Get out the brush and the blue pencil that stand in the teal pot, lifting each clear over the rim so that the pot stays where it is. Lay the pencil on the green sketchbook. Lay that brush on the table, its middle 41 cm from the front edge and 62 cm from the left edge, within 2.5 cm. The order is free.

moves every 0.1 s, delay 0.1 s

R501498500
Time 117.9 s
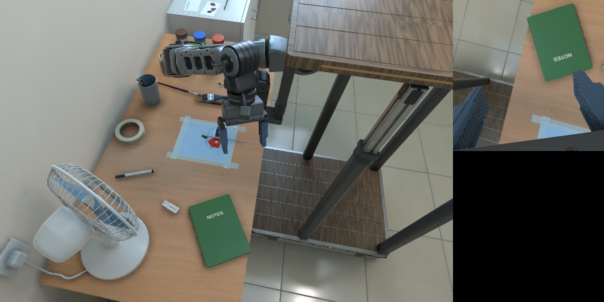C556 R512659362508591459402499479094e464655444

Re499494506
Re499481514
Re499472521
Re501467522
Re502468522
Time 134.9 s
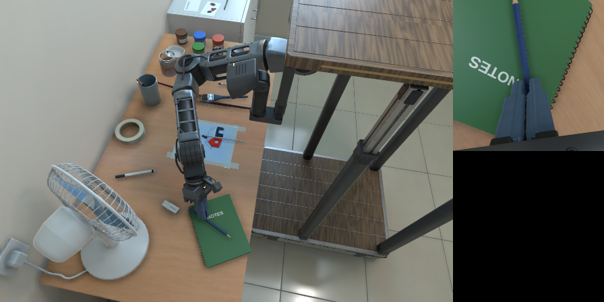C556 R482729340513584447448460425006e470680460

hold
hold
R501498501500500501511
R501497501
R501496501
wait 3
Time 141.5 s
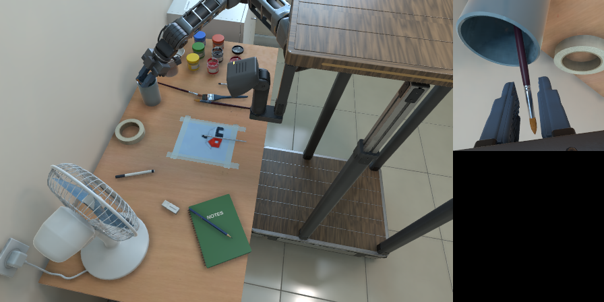C556 R420699464435573478561531427024e522643537

R501499499500500500476
hold
hold
R501498500
hold
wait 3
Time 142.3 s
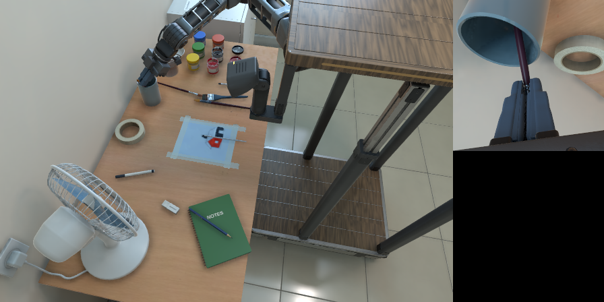C556 R420699464435573478560531427006e522643537

R501495499
R501490498
R500482497
R500473496
R500465495
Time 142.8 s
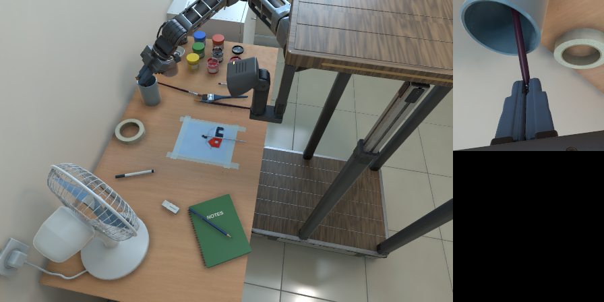C556 R419692463435573478561531427005e521639537

R500460495e499470496
R500458494
R500457494
R500460495
R500466495e500479495
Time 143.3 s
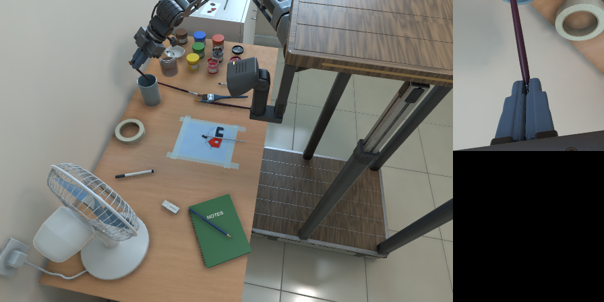C556 R419671460436573478561531427005e521625535

R500474496e500484496
R500482497e500489497
R500489498
hold
hold
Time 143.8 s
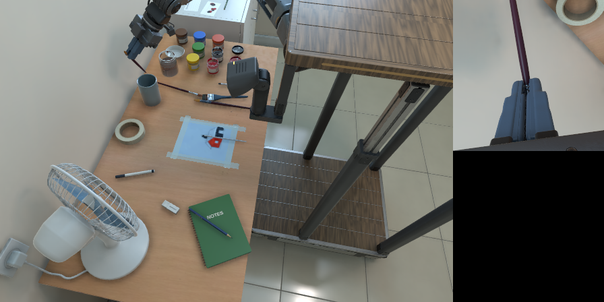C556 R419663459436573478561531427006e521619533

hold
R506498498502499501500
R512497496505499502500
R518498492508498502500
R522500488511498502500
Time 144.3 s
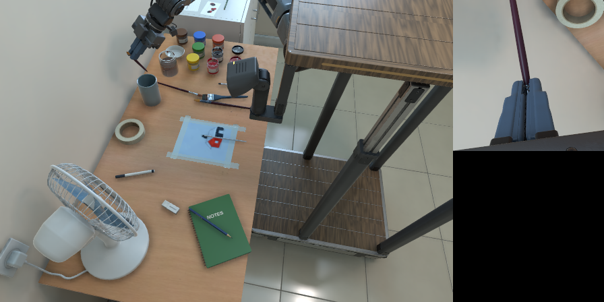C556 R423663457434573482561537430006e522616533

R525505481514497501500e490492492
R526511475517496501500e479499489
R524518471518495500500e467508484
R520522471518495500500e462503477
R515526471518495499500e458498469
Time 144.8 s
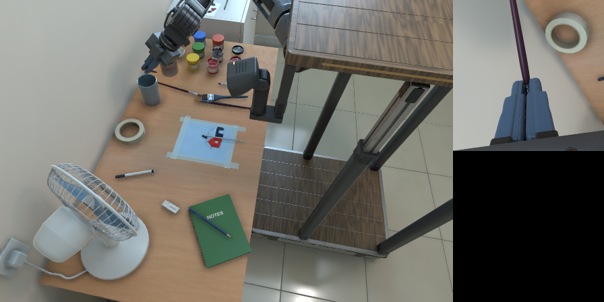C556 R435671445434575499565556449006e510616526

R513529471518495497500e454509466
R510532472518495496500e453513462
R508533473517495495500
R506534475517495494500
R505536477517495493500
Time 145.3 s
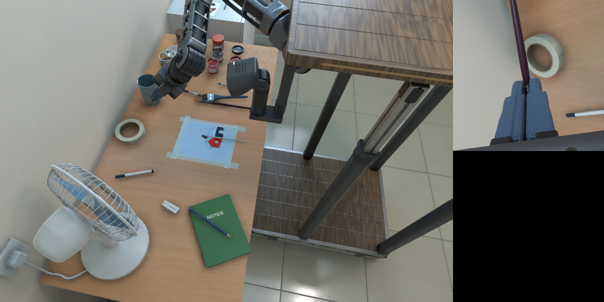C556 R439689430439578518574563476006e487619504

R504538478516494493500
R504539480515494492500e471515454
R503540482514494490500e476516458
R503541484514494489500e479519461
R502541487513494489500
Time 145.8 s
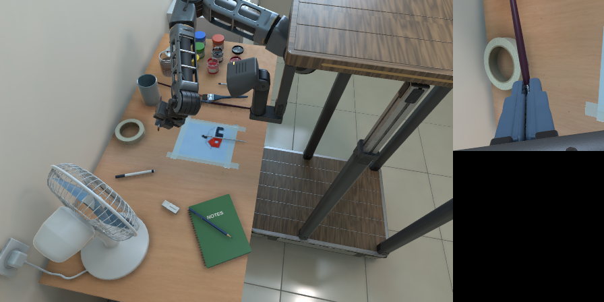C556 R440711420450580534585553502006e471628481

R502539490511494490500
R502535494508496492500
R501529497504498495500
R501520498502499498500e497514493
R501512499e498507494
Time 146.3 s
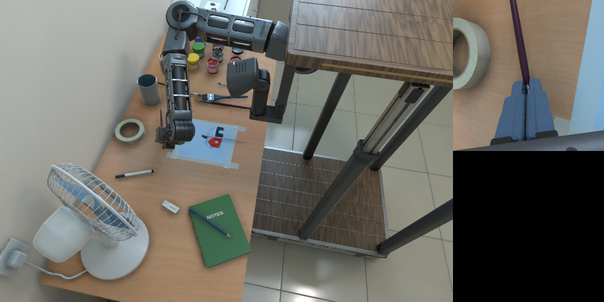C556 R441730416458580542590540514006e467640470

R501505500
hold
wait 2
R501498500
R501499500
R501501500
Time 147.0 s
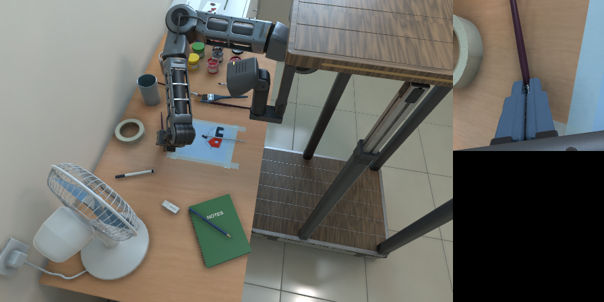C556 R441731416458580542590540514006e466640470

R501502500
R501502500
R500502500
R501498500
hold
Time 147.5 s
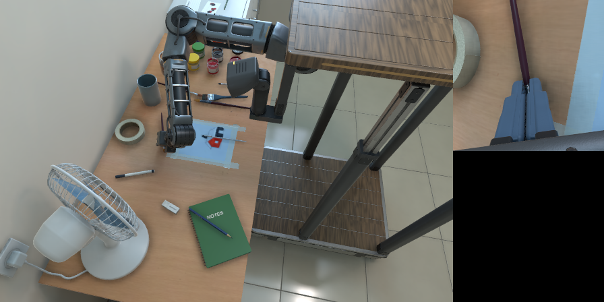C556 R441732416458580542590540514006e466641469

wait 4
R500497500500500500511
R500496500
hold
hold
hold
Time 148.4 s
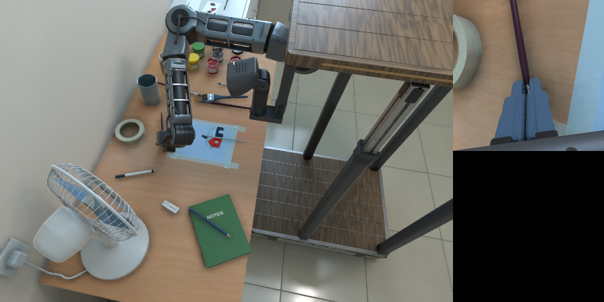C556 R441732416458580542590540514012e466641470

hold
hold
hold
R502491500500500500503
R503483499500500500511
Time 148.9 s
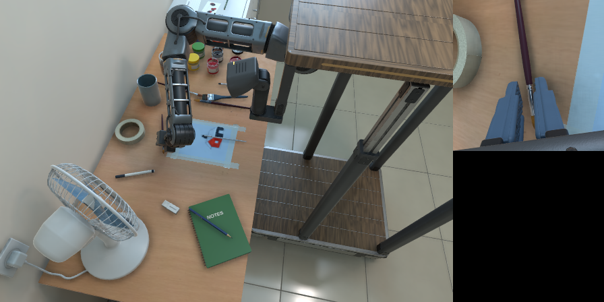C556 R441732416458580542590540514017e466641470

R504474497
R505466496500500500528
R506458495e504471503
R507455495500500500535e505468501
R507458495
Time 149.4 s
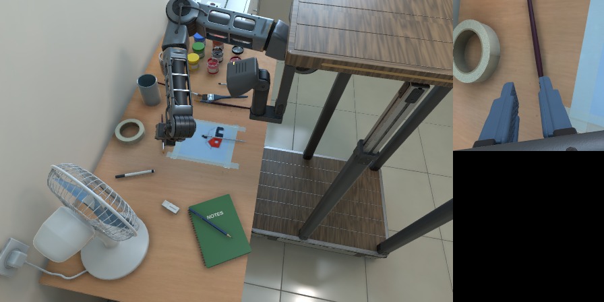C556 R443715414458581541590540514035e468628471

R506465495500500500521
R505476497
R503484498
R502492499
hold
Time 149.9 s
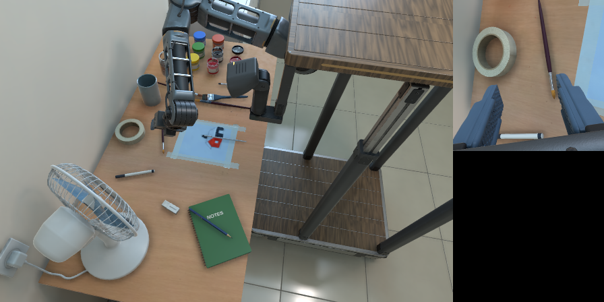C556 R445701412458581541590540514060e470622471

hold
hold
hold
hold
hold
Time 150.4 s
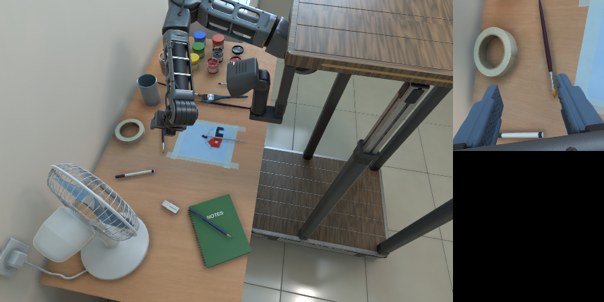C556 R445701412458581541590540514060e470622471

hold
hold
hold
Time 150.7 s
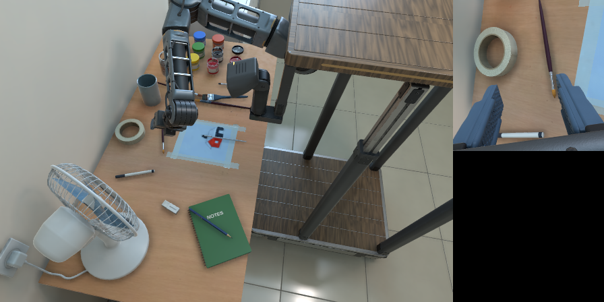C556 R445701412458581541590540514060e470622471

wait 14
R501498500
done
